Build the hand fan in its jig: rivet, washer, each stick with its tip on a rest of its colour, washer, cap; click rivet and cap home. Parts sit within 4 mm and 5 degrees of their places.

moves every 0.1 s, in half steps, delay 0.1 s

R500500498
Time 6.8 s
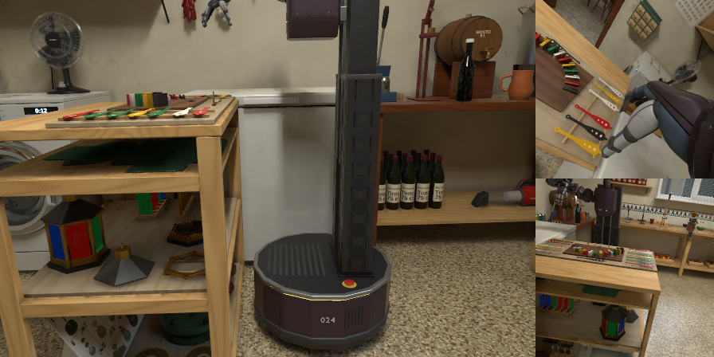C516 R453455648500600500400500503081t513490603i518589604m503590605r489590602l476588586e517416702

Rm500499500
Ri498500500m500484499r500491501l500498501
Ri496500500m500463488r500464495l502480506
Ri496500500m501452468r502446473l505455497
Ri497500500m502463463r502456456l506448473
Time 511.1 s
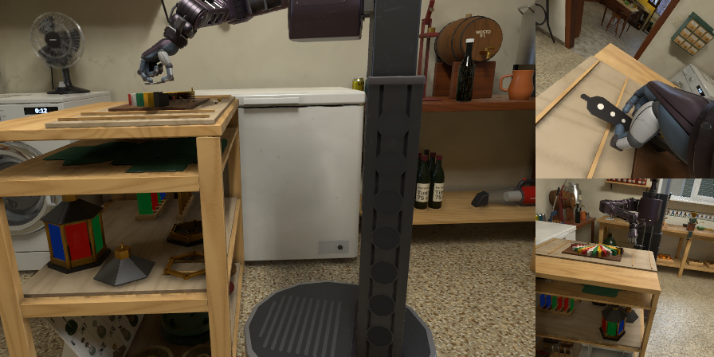C516 R428505518497598481401500514015t514516591i515550592m505537558r491534551l482534547e482451581

R501498650498526500500
R502500644498526500500
R501504618498522502500
R501510588500518502500e550494531
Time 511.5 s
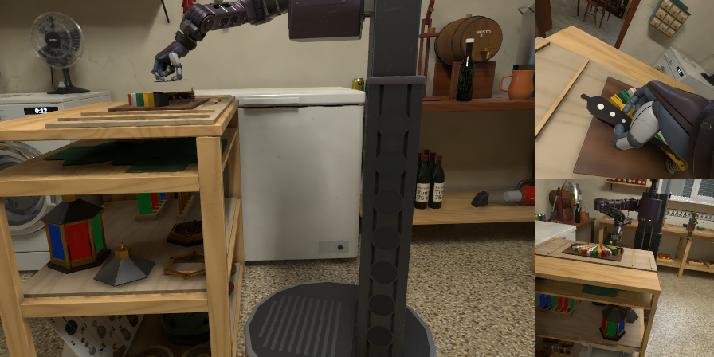C516 R427506544493598479404500529015t514516591i515550592m505537558r491534551l482534547e498450594

R501514552e527500514
R499514524e512500507
R500510506500502500500e504504502
Re500500500
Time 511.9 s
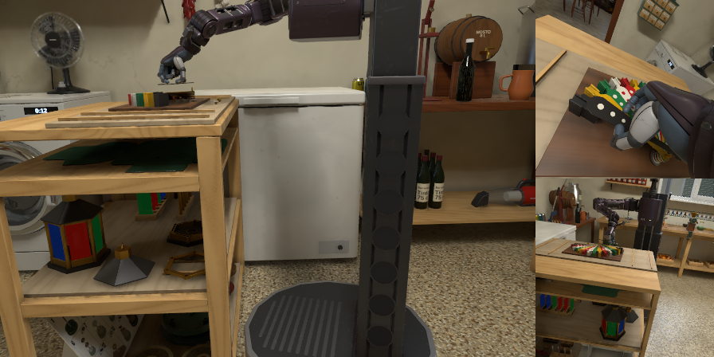C516 R427508549493598480405500532015t514516591i515550592m505537558r491534551l482534547e501450596

hold
hold
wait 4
R500504498
R500510498500498500500
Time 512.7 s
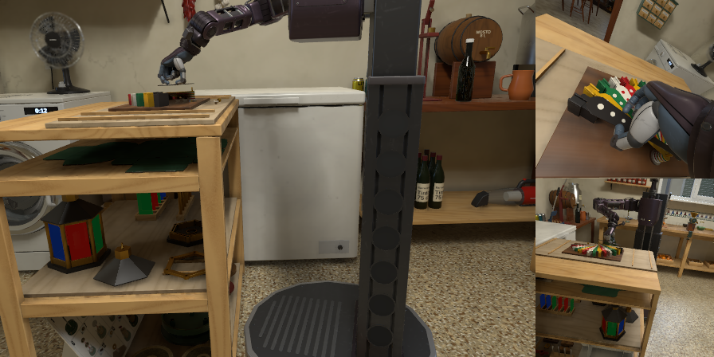C516 R427509549493598480406500533015t514516591i515550592m505537558r491534551l482534547e501450596

R500512498
R502512498
R502512498
R502512498
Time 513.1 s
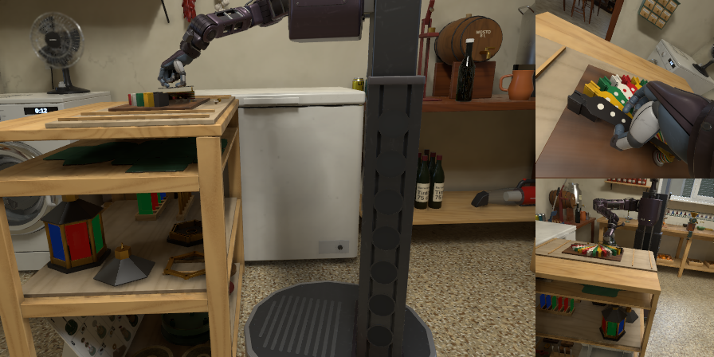C516 R427511549493598480405500532015t514516591i515550592m505537558r491534551l482534547e501452596

hold
hold
hold
hold
hold
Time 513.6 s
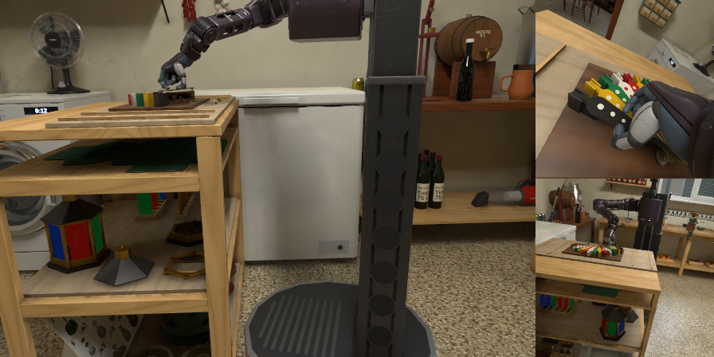C516 R427512549493598480405500532015t514516591i515550592m505537558r491534551l482534547e501452596

R500502498
R500504498
R502508498
R502508498
R502506498
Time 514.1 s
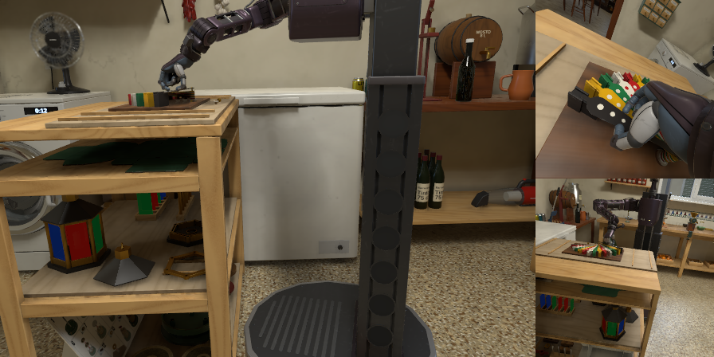C516 R427513549493598480405500532015t514516591i515550592m505537558r491534551l482534547e501453595

hold
hold
Rt499502499i500496498
hold
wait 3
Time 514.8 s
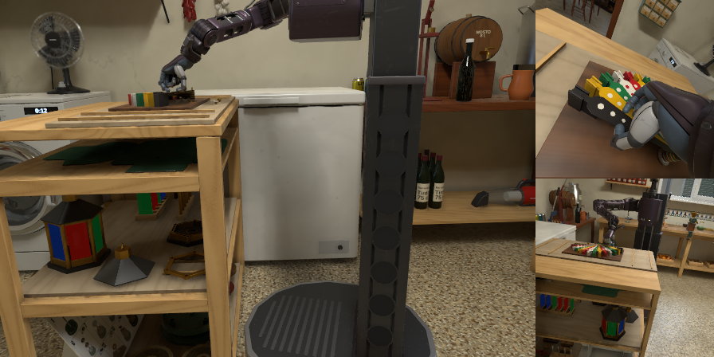C516 R427514549493598480405500532015t514516591i515550593m505537558r491535551l482534547e501453595

Ri500497499l501500500
Rt500501500i500499500l501500500
Rt500498500i500501500l501500500
Rt500496500i500504500l501500500
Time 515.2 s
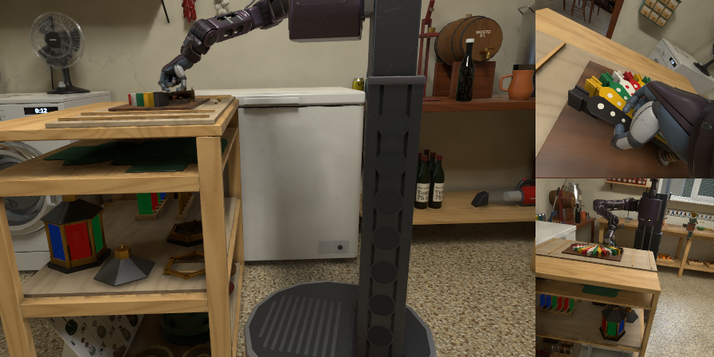C516 R427514549493598480405500532016t514516591i515551593m505537558r491535551l481534547e501453595

Rt499493500i499509499l500500501
Rt499492502i498516499m500500502r500500502
Rt499498500m500499503r500499503l500499502
Rt500502499m500499503r500499503l501499502
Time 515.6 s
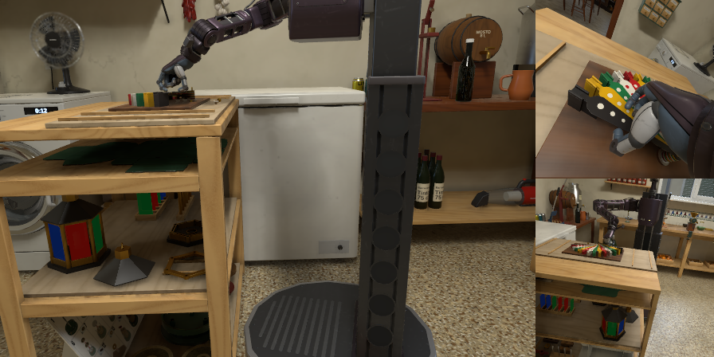C516 R427514549493598480405500532029t513509592i514564592m505537560r491534553l481533548e501453595

Rm500500503r500500502
hold
Rr500500501l500500501
hold
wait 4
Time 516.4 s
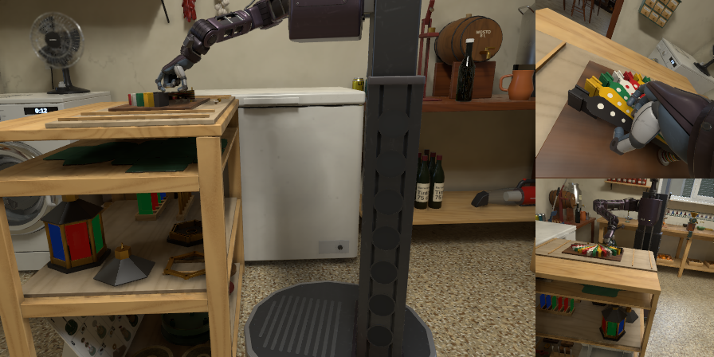C516 R427514549493598480405500532027t513512590i513567592m505537562r491534555l482533550e501453595

hold
R500494498
R500488498
R500480498
R502476498
R502482498
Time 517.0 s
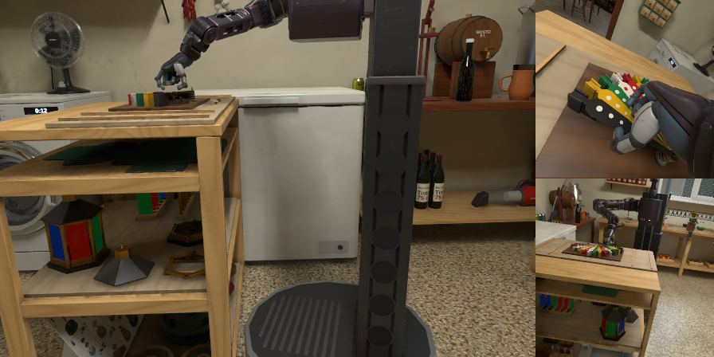C516 R427510550493598480405500532027t513512590i513567592m505537562r491534555l482533550e501452596

hold
hold
hold
R500492498t500505500i500495500
R502484498
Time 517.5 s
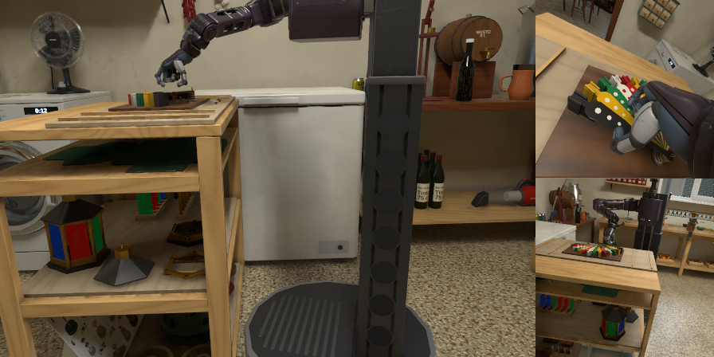C516 R427510549493598480405500532026t513513590i513566592m505537562r491534555l482533550e501451596

R504478500500502500500t501504500i501495500
R510480505
R527486520i500499500
R550492539502504498500t500498500i500498499m500500499
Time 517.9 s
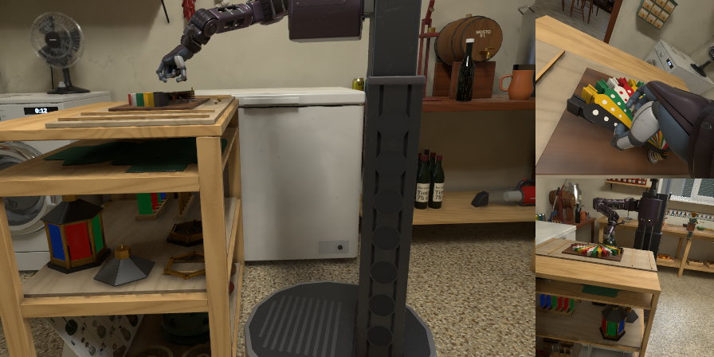C516 R430506552493598480406500533020t514517590i514562592m505537562r491534555l482533550e504450597

R580498563504506498500t499499500i500497499m500500498r500500498l500500498
R601502580506508498500i500499500m500499500r501500500l501500500
R607516584506508498500t500502500i500499500m500500499r500500499l500500499
R597530576504508498500i500502500m500500501r500500501l500500501
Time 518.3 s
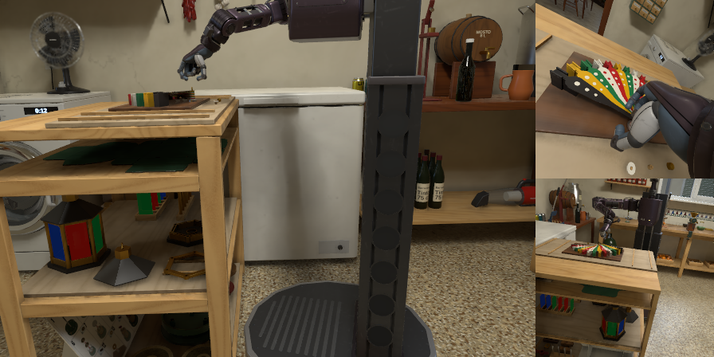C516 R446507566493598483407500537019t513516590i514560591m505536562r492534555l482533549e525449604

R569546556
R544552535502502498500
R521546515
R508534506
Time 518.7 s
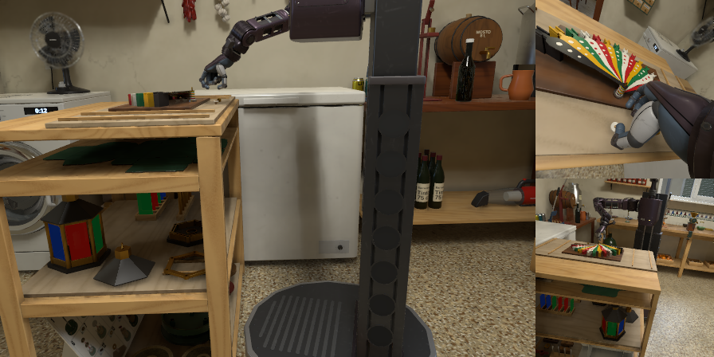C516 R457517574494598484408500540019t514518590i514561591m505537562r492534555l482533550e536451605

hold
hold
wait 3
R498500498
hold
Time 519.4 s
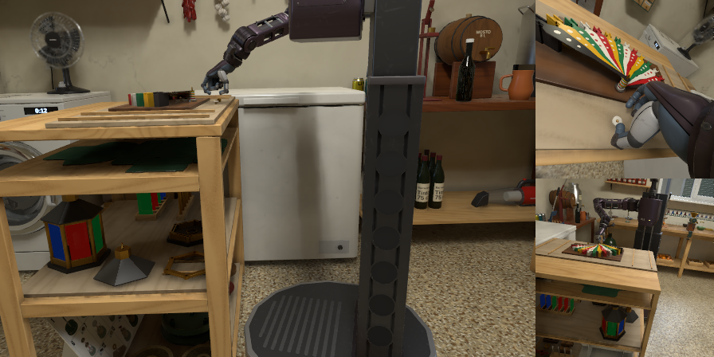C516 R457518574494599484408500540019t514518590i514561591m505537562r492534555l482533550e536451605

R498500498
hold
hold
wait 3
R500516498t501505500i500495500e494498500
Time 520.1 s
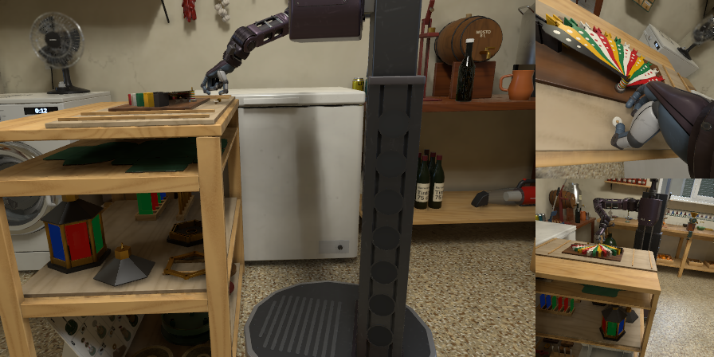C516 R457518574494599484408500540019t514518590i514561591m505537562r492534555l482533550e536451605

R500530498500502502500
R498532498
R500522498i500495500
R500510498t500501500
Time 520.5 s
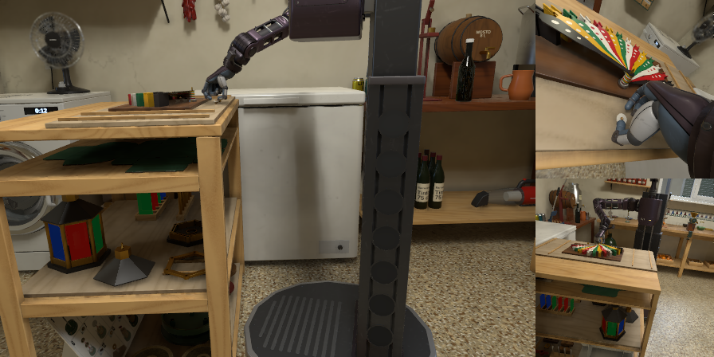C516 R456523574493598484408500540011t514523590i514556591m505537562r492534555l482533550e534452605

R500502498t500497500i501495500
Rt499496500i500495500
Ri501495500
Ri501495500
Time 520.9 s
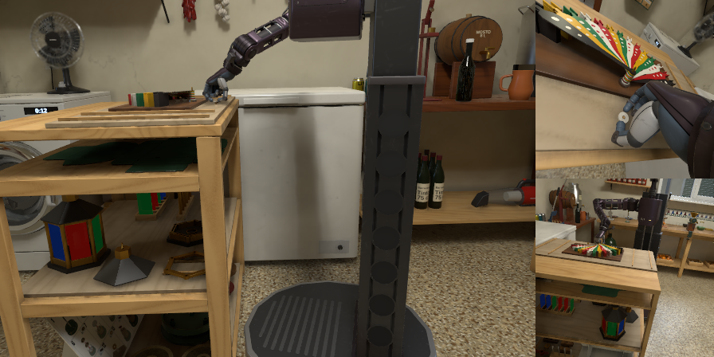C516 R456524574493598484409500540011t514519591i515550592m505537562r492534555l482533550e533453605

Ri501495500
Ri500495500
Ri500497500
Rt500503499i500498498l501500499
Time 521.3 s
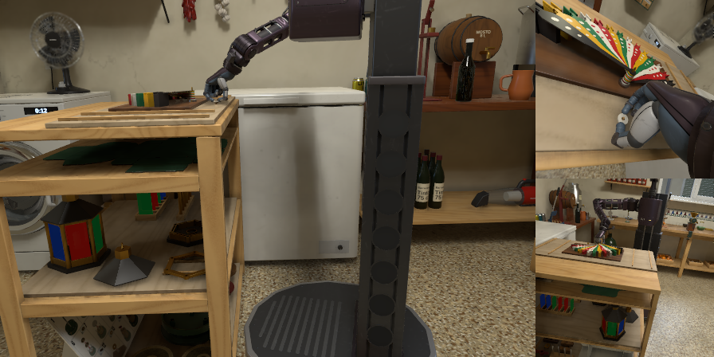C516 R456523574493598484409500540010t514519591i515547592m505537562r492534555l482533550e533453605

Rt501505499i501497497m500500497r500500498l501500498
hold
R502498498t501504499i501496498r500500497l501500498
R500492498t500503499m500500497l500500498
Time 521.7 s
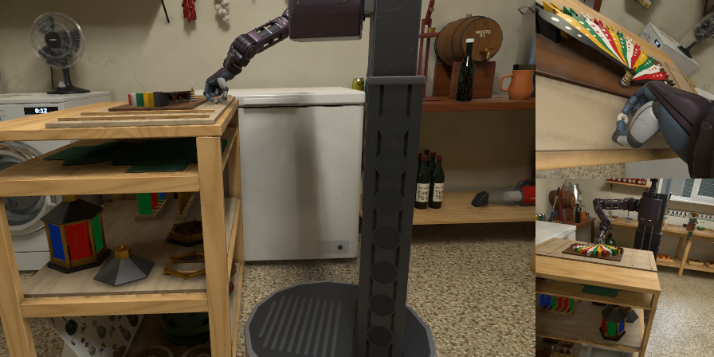C516 R456523574493598484409500540007t515523591i516548592m505537559r492534553l483533548e534452605

R500484498r500500498l500500498
R500470498m500500497r500500498l500500498
R500460498
R500458498m500500498r500501498l500501498
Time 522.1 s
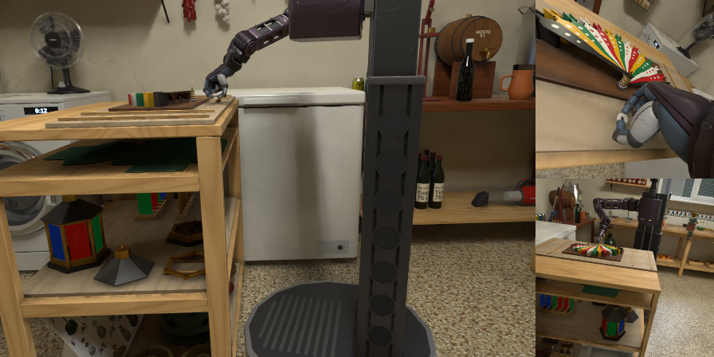C516 R456519574493598484409500540007t515523591i516548592m505537556r492533551l482533546e535451605

R500462498
R500476498
hold
Rm500501499r500501499l500501499
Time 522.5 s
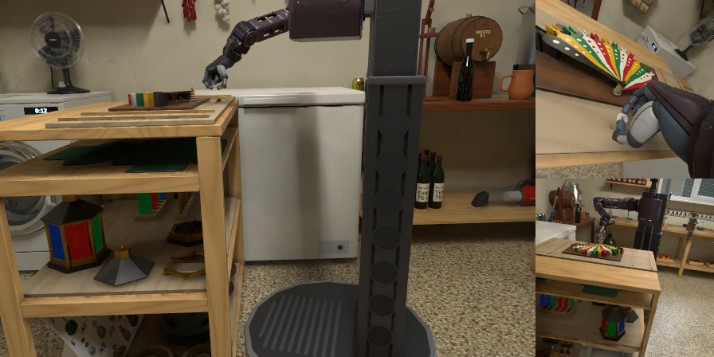C516 R456514574493598484409500540007t515523591i516548592m505538554r492535549l482535544e537450605

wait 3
R500490496
R496482498500496500500
R482470501502488500500
R464464504502478500500
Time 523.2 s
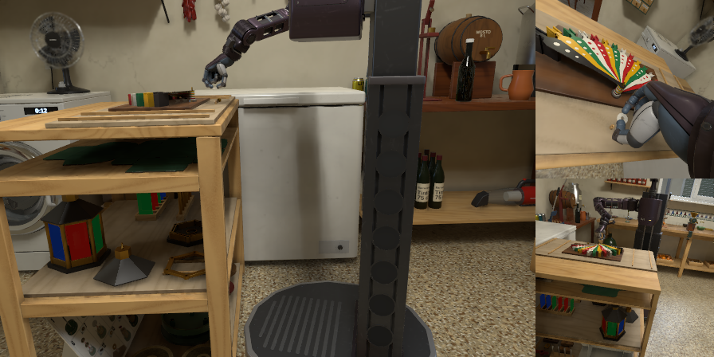C516 R456512574493598484408500539007t515523591i516548592m505538554r492535549l482535544e537449605

R440470506500462498500
R422484507500450498500
R422494509500450500500e438488496
R434500506500458502500
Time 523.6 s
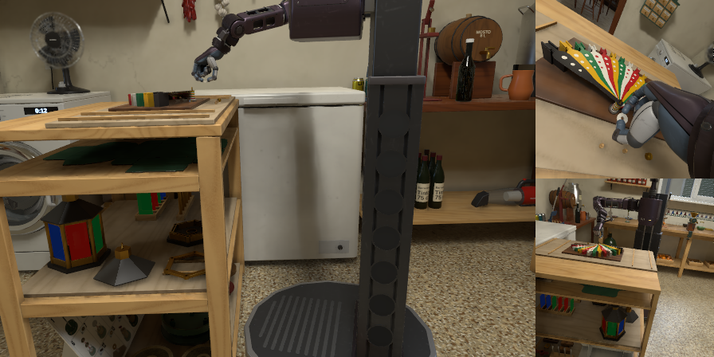C516 R443507576499599483401501510007t515523591i516548592m505538554r492535549l482535544e527447604

R458504504500472502500
R482506501500486502500
R496506498
hold
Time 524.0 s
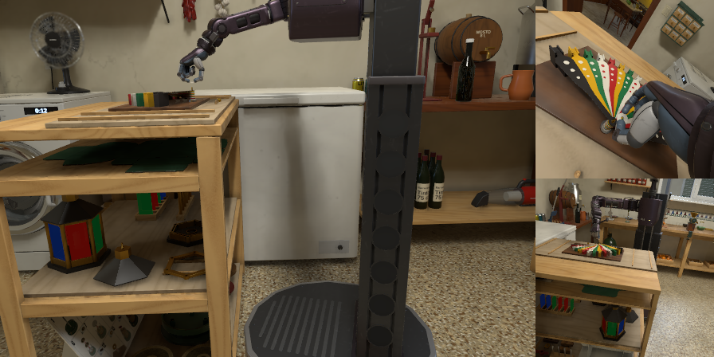C516 R437508577500598483400500497007t515523591i516548592m505538554r492535549l482535544e522447604

hold
hold
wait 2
R504498498
hold
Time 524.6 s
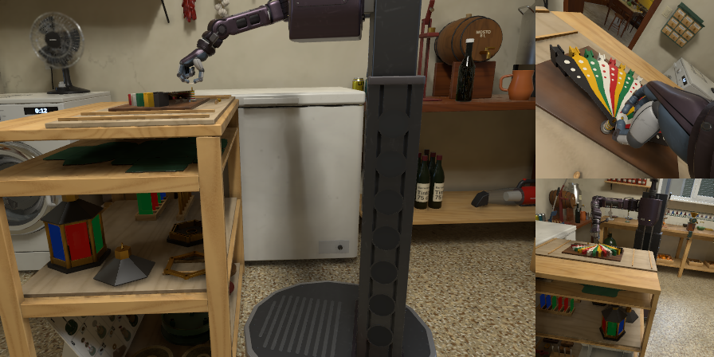C516 R437508576500598483400499497007t515523591i516548592m505538554r492535549l482535544e522447604

Rt498502498i500495498
R502500498
hold
hold
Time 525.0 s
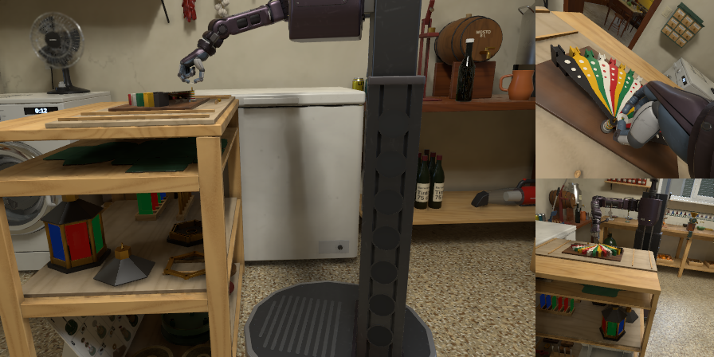C516 R437508577500598483400499497007t513523591i515548592m505538554r492535549l482535544e522447604

hold
hold
hold
R500502492
R499504484
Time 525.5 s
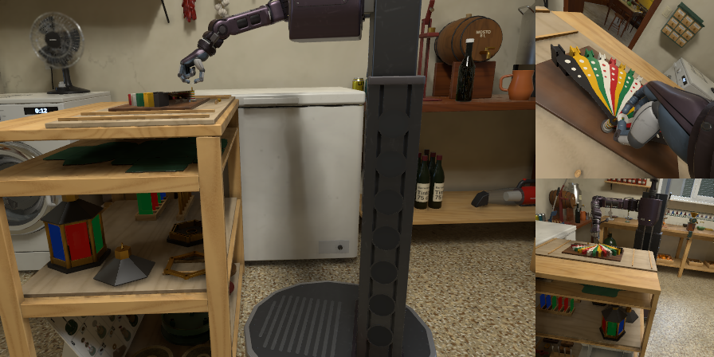C516 R437509576500598483400499497007t513523591i515548593m505538554r492535549l482535544e522447604

R499506484
R500506492
R500508498
R500510498
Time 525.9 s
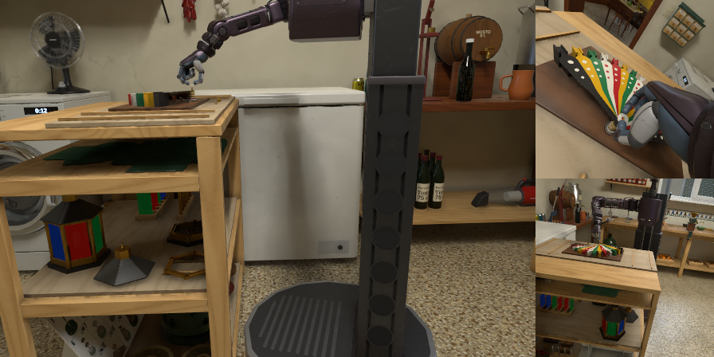C516 R437510575500598483400499497007t513523591i515548593m505538554r492535549l482535544e521447603

R500510498
R500512498
R502512498
R502512498
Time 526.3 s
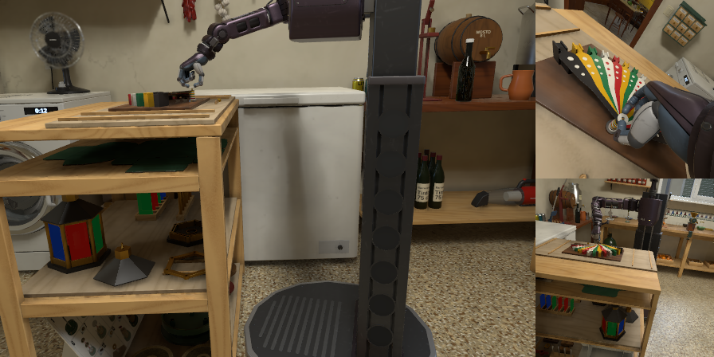C516 R437512575500598483400500497007t513523591i515548593m505538554r492535549l482535544e521448603

hold
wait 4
Rt500501499i500497498
Rt501500500i500499500
Rt500498500i500502500
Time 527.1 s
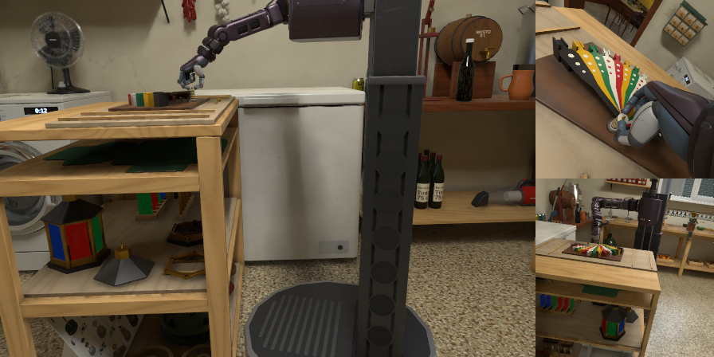C516 R437513575500598483400499497007t513523591i515548592m505538554r492535549l482535544e521449603

Rt499495500i499505500
Rt499493500i499512499m500500502r500500502l500500501
Rt500497500m500499504r500499504l501498502
Rt501501500m500499506l500498505
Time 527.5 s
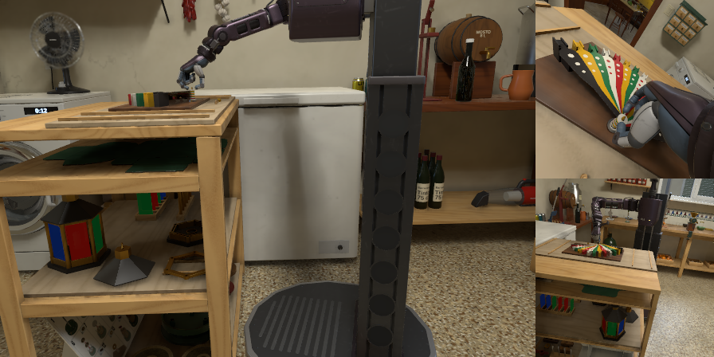C516 R437513575500598483400499497016t512518591i514556592m505538555r492535549l482535544e521449603

Rm500499506r500500503
Ri499500500r500500502l500500503
Ri500499500r500500502
Rl501500501
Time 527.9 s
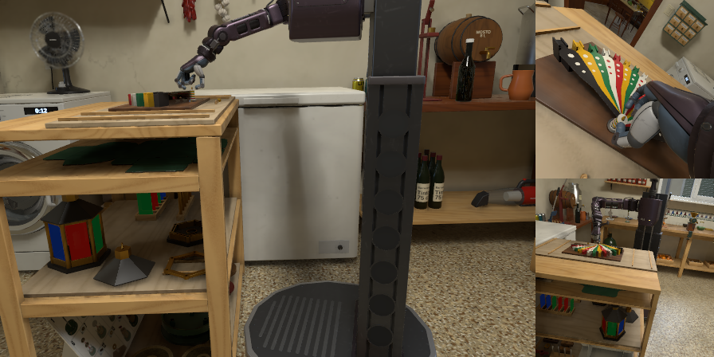C516 R437513575500598483400499497016t513520591i514559592m505536562r492534554l482533549e521449603

Rm500500501r500500501l500500501
Rr500500501l500500501
hold
R500494498
R500486498
R502474500
R504464502500502500500
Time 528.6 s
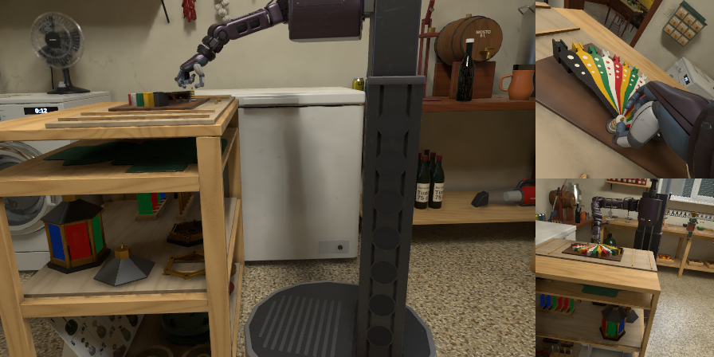C516 R437511575500598483400500497015t514520591i514559592m505536563r492534555l482533550e521448603

R513464515500508500500
R526474533500516500500
R544488560500528500500
R561500583500538498500
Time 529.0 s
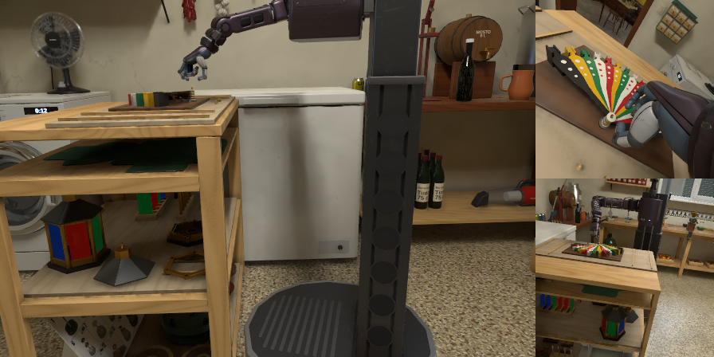C516 R441506581498598483400499507015t514520591i514559592m505536563r492534555l482533550e528447605

R570514594500544498500
R567530590502542498500
R554546571502534500500
R537556550502524500500
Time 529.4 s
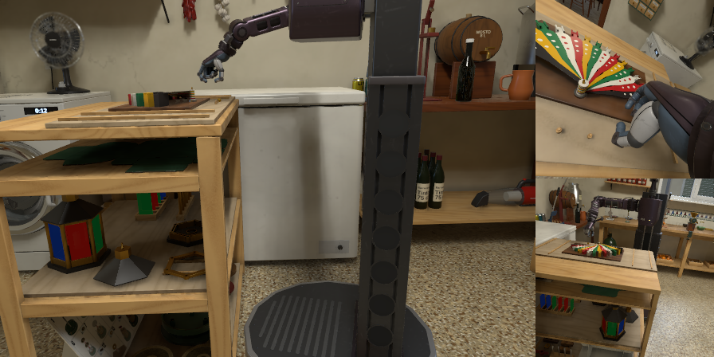C516 R454511599494599484406500534015t514520591i514559592m505536563r492534555l482533550e542448605

R520552527500514500500
R509540512
R502522500
hold
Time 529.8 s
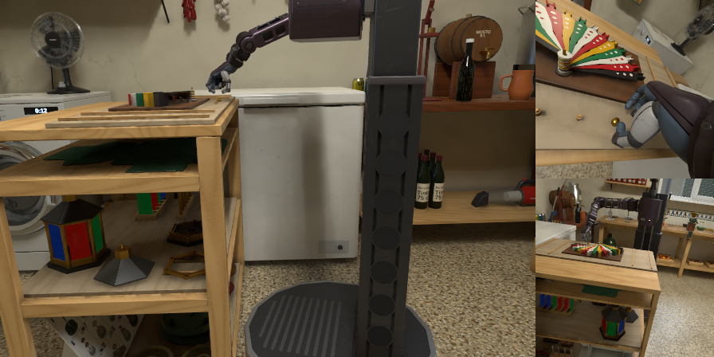C516 R456519602493598484408500540015t514520591i514559592m505536563r492534555l482533550e542449605

R500502498
R500500498
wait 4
R498498498
hold
hold
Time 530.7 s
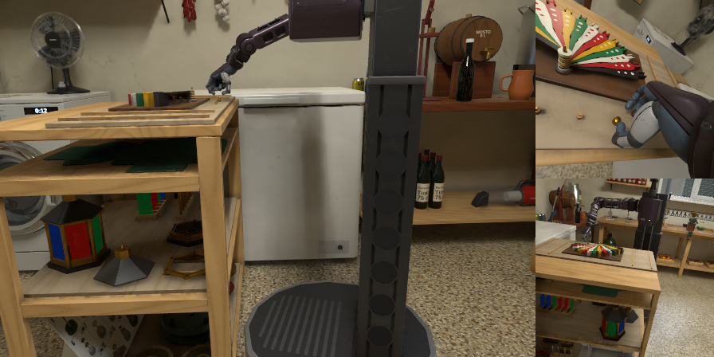C516 R456519602493599484408500539015t514520591i514559592m505536563r492534555l482533550e542449605

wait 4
R500516496t501505500i500495500
R500528494
R500530494i501495500
R500520496i501495500
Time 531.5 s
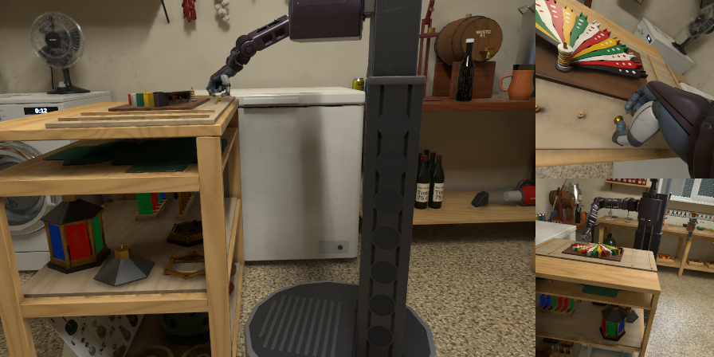C516 R456523602493599484408500539010t514524591i514555592m505536563r492534555l482533550e540450605

R500510498t500501500i500495500
Rt500497500i501495500
R500500498i501495500
Ri501495500
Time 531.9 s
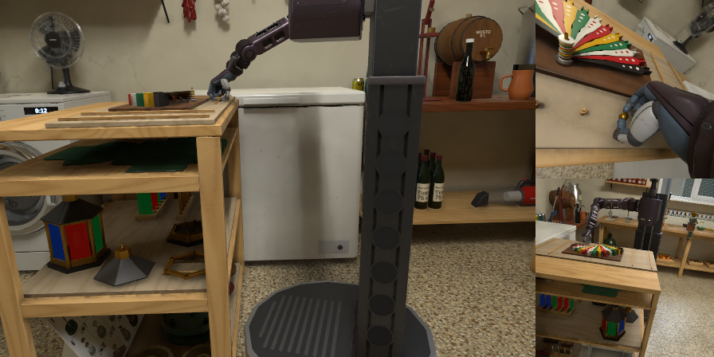C516 R456525602493599484408500539007t514523591i516549592m505536563r492534555l482533550e540451605

Rt500498500i500495500
Ri500495499
Rt500503499i500498498m500500499
Rt500505499i500498498m500500498r500500498l500500498
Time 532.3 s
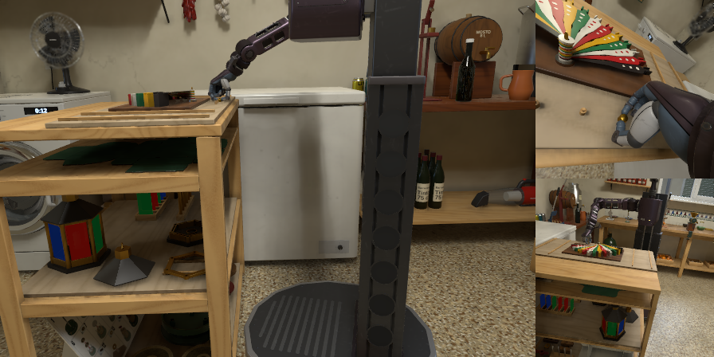C516 R456525602493599484408500539007t514521591i516545592m505536562r492534555l482533550e540451605

Ri500499499m500500497l501500498
Ri500497499r500500498
Ri501496498m500500497r500500498l501500498
R500498498m500500497r500500498
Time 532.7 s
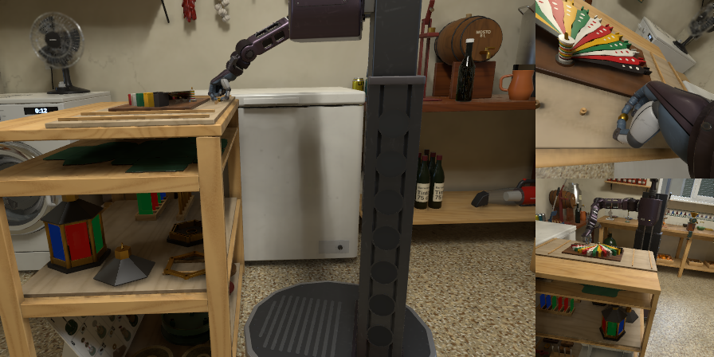C516 R456525602493599484408500539004t515525591i515546592m505536559r492534553l483533548e540451605

R500492498r500500498l500500498
R500484498m500500498r500500498l500501499
R500470498m500501498l500501499
R500460498t500503499i501495498r500501498l500501499
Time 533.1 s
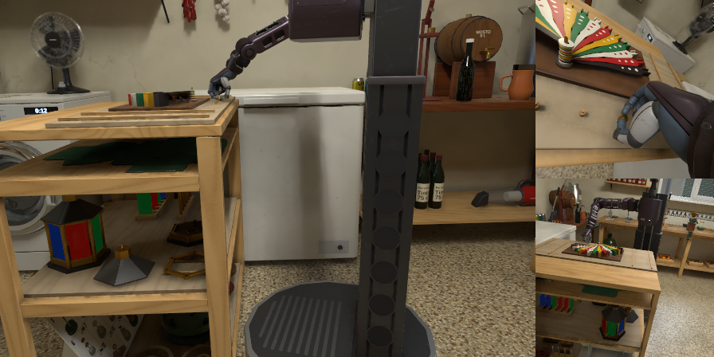C516 R456522602494599484408500539004t515525591i516546592m505537556r492534551l482534546e541450605

R500456498
R500462498
R502476498t500503498i500495497l500500499
hold
